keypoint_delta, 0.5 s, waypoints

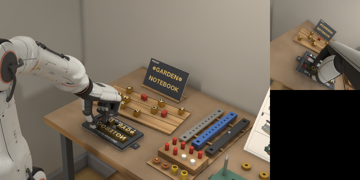R -99 829 1162, 1 100 3, 69 -3 72, 11, tips 22 43 177, 22 87 178, 10 64 89, -14 61 80, -31 59 72. Base. Camera 870, 1 52 86, 100 -3 0

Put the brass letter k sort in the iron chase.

R526477519489500498516499501t499493500i498510500m500499511r500495511l501497510 B500500500
